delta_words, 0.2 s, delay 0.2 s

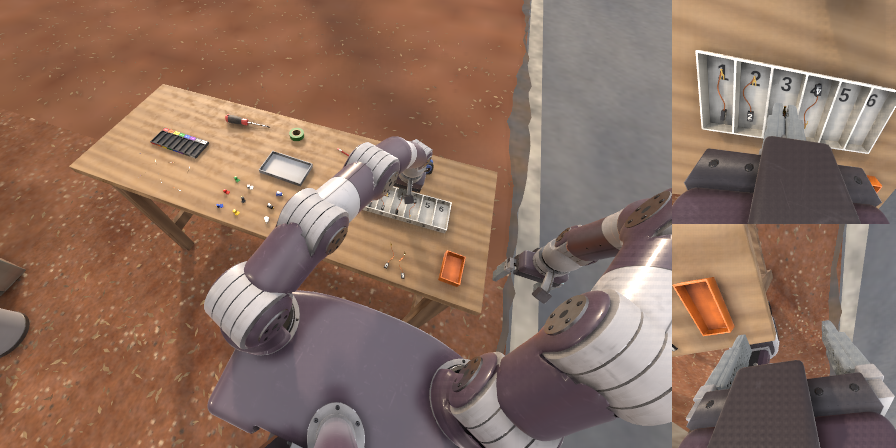R 484 722 241, 0 100 0, 93 0 -36, 94. L 227 770 570, 5 99 16, 94 1 -33, 6. Camera 839, 0 86 50, 100 0 0

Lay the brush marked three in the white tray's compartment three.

R right 0 L right 7 down 42 away 19 tipaway 6 tipright 2 open 1
